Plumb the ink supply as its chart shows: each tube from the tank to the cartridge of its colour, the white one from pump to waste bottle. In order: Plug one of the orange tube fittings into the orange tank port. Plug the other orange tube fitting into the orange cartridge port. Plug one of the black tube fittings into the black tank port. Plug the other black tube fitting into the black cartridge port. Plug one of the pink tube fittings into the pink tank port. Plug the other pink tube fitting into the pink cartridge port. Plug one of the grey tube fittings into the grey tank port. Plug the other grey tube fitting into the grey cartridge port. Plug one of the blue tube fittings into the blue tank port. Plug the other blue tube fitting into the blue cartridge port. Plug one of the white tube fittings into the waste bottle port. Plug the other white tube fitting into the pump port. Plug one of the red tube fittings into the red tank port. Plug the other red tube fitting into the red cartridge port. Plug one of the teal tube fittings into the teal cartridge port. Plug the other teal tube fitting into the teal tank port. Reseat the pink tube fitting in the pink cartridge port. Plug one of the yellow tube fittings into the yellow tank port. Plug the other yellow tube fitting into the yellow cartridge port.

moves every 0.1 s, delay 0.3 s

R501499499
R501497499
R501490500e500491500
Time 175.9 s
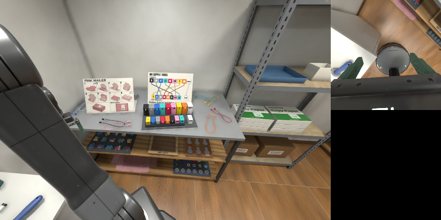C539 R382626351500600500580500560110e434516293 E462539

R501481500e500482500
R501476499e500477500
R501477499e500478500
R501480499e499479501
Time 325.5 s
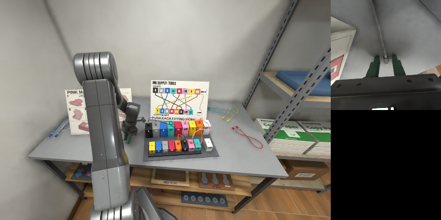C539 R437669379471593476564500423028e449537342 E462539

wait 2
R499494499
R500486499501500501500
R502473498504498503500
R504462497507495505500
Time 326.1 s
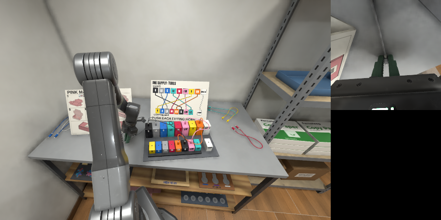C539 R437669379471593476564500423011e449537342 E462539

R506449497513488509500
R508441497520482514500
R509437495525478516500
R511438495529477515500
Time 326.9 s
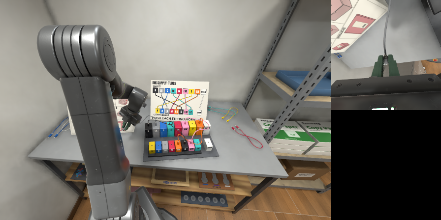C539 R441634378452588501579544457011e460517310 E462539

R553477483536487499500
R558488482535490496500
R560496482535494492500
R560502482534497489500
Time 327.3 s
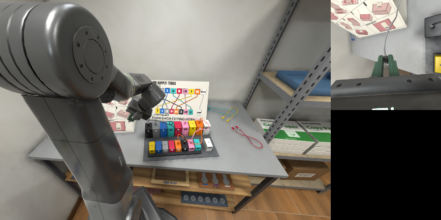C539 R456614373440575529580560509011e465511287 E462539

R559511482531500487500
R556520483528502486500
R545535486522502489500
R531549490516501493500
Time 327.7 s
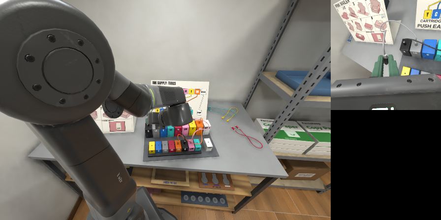C539 R481611365443559558582537543011e468511281 E462539

R516559497512499496500
R504560501509497498500
R495552505506495498500
R492541508504495499500
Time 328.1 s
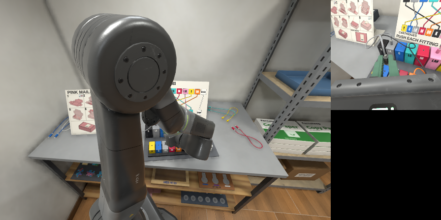C539 R501628359453543577587506549011e497519297 E462539

R490524511502497499500
R491510510
R494502506
hold
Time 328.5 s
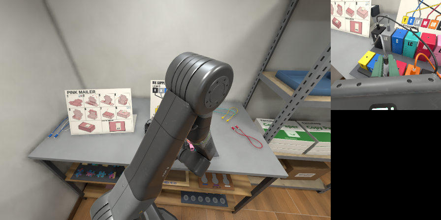C539 R499648361449537578584501555011e517533311 E462539

hold
hold
hold
hold
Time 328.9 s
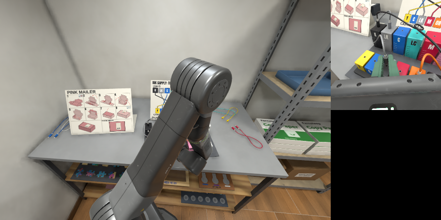C539 R498649364449537578584500555011e517534312 E462539

hold
R498500501
hold
R499500500
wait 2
R499500499
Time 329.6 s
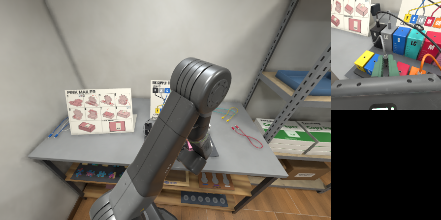C539 R498649364449537578584500555011e517534313 E462539

R500502498499500499500
R500505498
R499507499
R499509500
R499512500
R499514500
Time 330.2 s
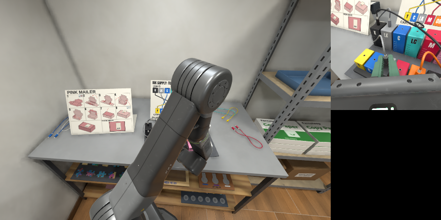C539 R498651363449537578584500555011e518535313 E462539

R499514500
R499513500
hold
R498506501
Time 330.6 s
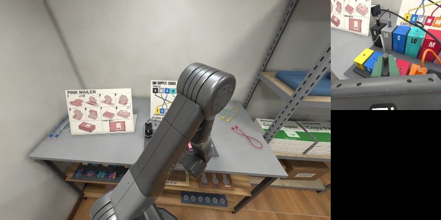C539 R498652364449534579584499555012e521538315 E462539

R498502501
R498501500
hold
hold
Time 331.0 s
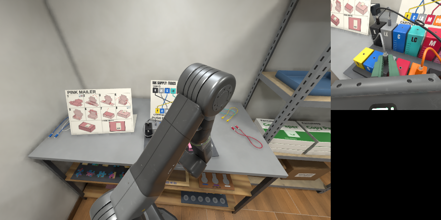C539 R498652363449537578584500555011e520537314 E462539

R499500500501500501510
R499499500501500502505
R499497500501500501500
R499494499
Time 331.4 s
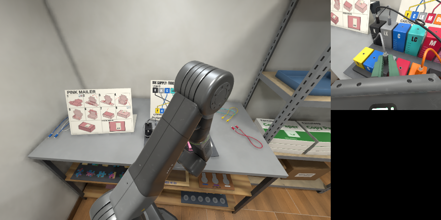C539 R498652363449537578584500555011e519536314 E462539

hold
hold
hold
R499500500500500500484
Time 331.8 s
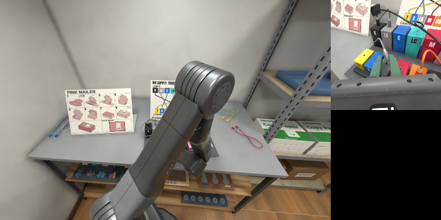C539 R498651363449536578584500555016e519536313 E462539

hold
hold
hold
R499503500
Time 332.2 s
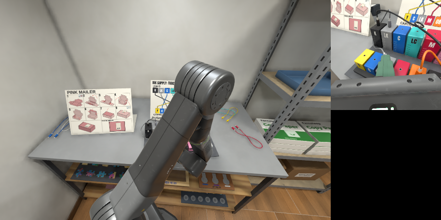C539 R498651363449536578584500555000e519536313 E462539

R499509500
R499512500
R500509500
R499504500
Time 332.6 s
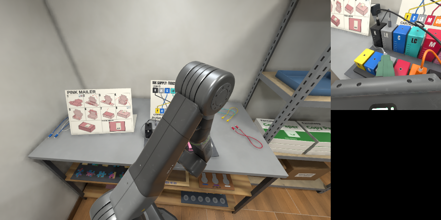C539 R498653363449536578584500555000e520537314 E462539

R499504500
R499501500
R499497500
R499495500
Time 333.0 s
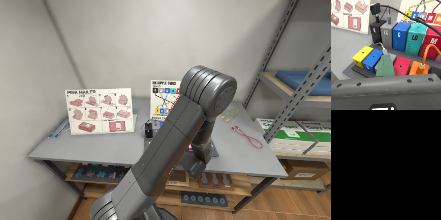C539 R498654363448535578584500555000e522539315 E462539

hold
hold
hold
R499496500
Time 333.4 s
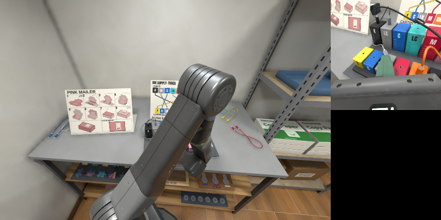C539 R498653363449535578584500555000e521538314 E462539

R499492500
R499491500
R499492500
R499495500
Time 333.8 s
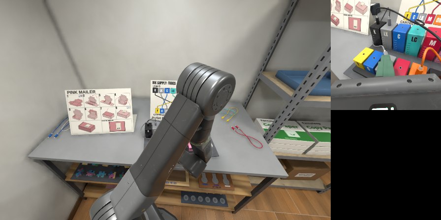C539 R498652363449536578584500555000e520537314 E462539

hold
hold
R499503499499500499500
R499507499498500499500
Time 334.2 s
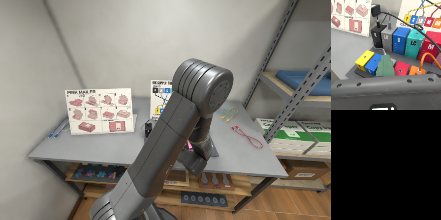C539 R498649363449536578584500555000e518534312 E462539

R499509500498500499500
R500509500
R499509500
R499509500
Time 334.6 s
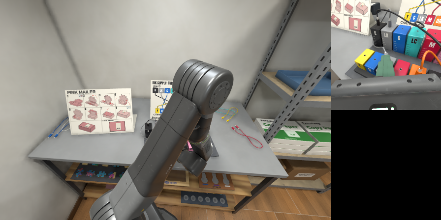C539 R498651363449537577584501555000e518535313 E462539

R499508500
R499507500
R499508500
R499507500
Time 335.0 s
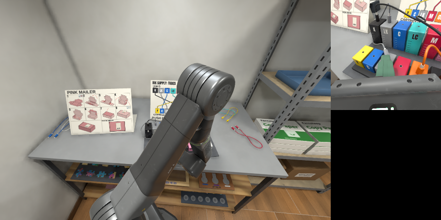C539 R498654363449537577584501555000e521538315 E462539

R499504500
R499500500
R499499501
hold
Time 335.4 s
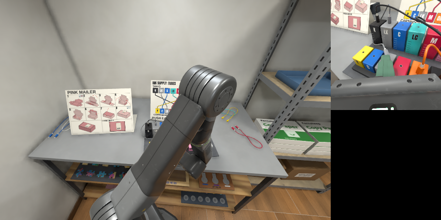C539 R498654363449536578584500555000e522539315 E462539

hold
hold
R499496499
R499492499
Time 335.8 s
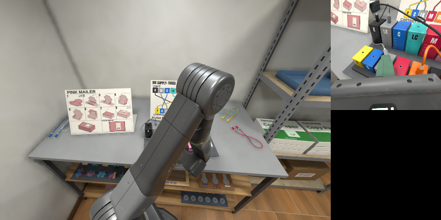C539 R498654363449538577584501555000e520538315 E462539

R499491500
R499492500
R499495500
hold
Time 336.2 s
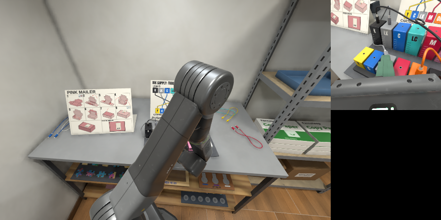C539 R498652363449538577584501555000e518535313 E462539

hold
R506495489499500499500
R512492481498500498500
R509500484
R503511495
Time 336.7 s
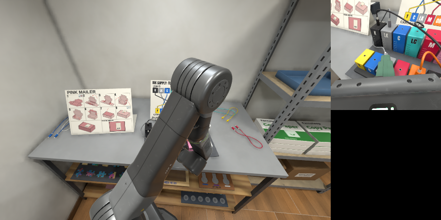C539 R498650363449538577584501555000e517534312 E462539

R500511500
R498504502
R491500510
R485500520
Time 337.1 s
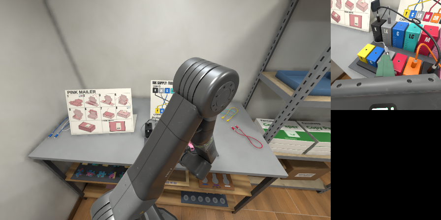C539 R502651358450540576584500555000e519534309 E462539

R482500525
R482500522
R484499506
R487500489
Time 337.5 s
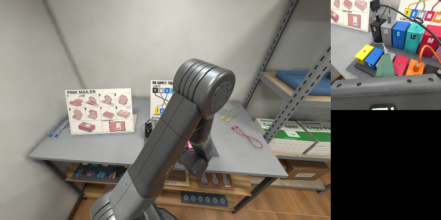C539 R499652362450540576584500555000e517534312 E462539

R494500479
R501499478
R509499481
R516500486
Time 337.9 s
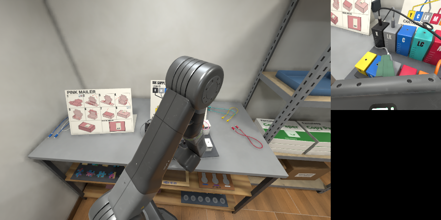C539 R493652365450540576584500555000e514534315 E462539

R520500494
R521500502
R517500511
R512500517
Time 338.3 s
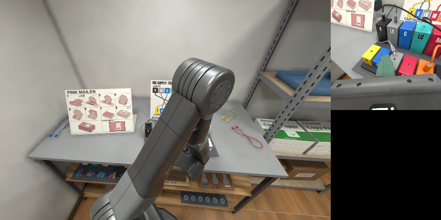C539 R496652357450540577584500555000e518534310 E462539

R504500521
R497500522
R489500518
R482499513
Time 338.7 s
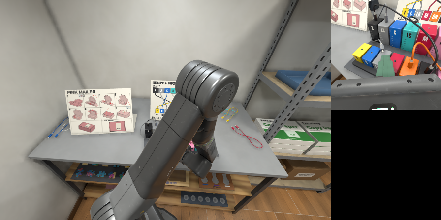C539 R504652361450540576583500555000e519535311 E462539

R478499505
R480499497
R494500487
R507500480
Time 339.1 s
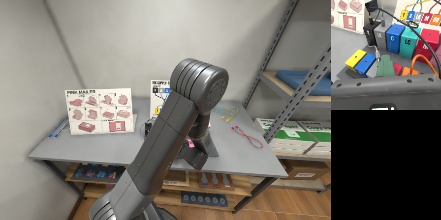C539 R499652369450540576584500555000e515535316 E462539

R509498485
R503497494
hold
hold
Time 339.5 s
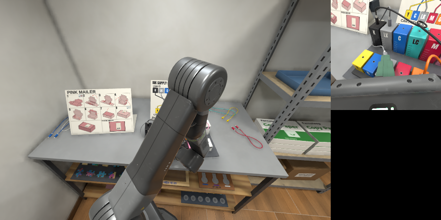C539 R497652364450540577584500555000e516534314 E462539

hold
hold
R498501500499500500500
R498504500
R499507500
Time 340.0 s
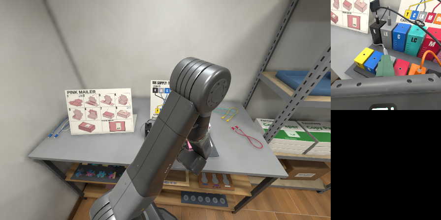C539 R498651363450540576584500555000e516534313 E462539

R500509500
R499509499
R499507499
R499507500
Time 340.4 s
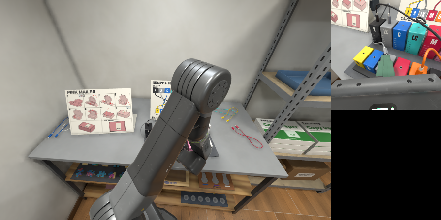C539 R498653363450541576584501555000e517535314 E462539

R499508501
R499507501
R499504501
R499500501
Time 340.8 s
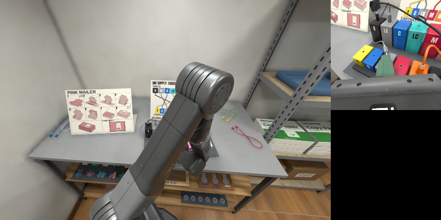C539 R498654363449539577584501555000e520537315 E462539

hold
R499499500
hold
hold
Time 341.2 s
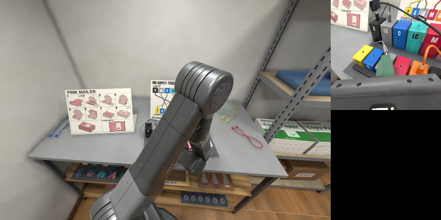C539 R498654363449540576584501555000e519536314 E462539

R499496500
R499492500
R499491500
R499492500
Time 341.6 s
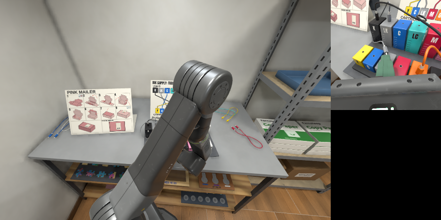C539 R498654363450541576584501555000e518536314 E462539

R499495500
hold
hold
R499494500
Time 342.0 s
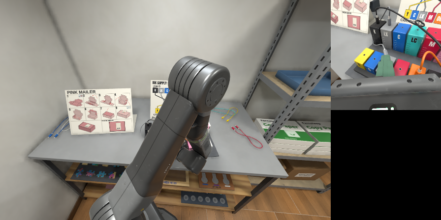C539 R498650363450541576584501555000e515533312 E462539

R498487500500499500528
R497482500496494498500
R497479502492489497500
R496480503486485495500
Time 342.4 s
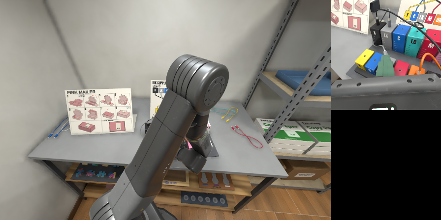C539 R498648363449541576583501555000e512531311 E462539

R495484504480482493500
R495486505476483489500
R495488506475486486500
R494490506475489483500
